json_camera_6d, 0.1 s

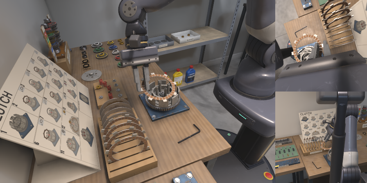R 16 -14 516, 14 97 22, -96 18 -20, 17. Base. Camera 1344, -8 -78 -63
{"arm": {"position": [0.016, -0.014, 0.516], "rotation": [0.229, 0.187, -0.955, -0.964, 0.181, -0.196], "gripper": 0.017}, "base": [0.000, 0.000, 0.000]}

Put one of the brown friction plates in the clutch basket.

{"arm": {"position": [0.033, -0.028, 0.561], "rotation": [0.206, 0.021, -0.978, -0.952, 0.234, -0.196], "gripper": 0.000}, "base": [0.000, 0.000, 0.000]}
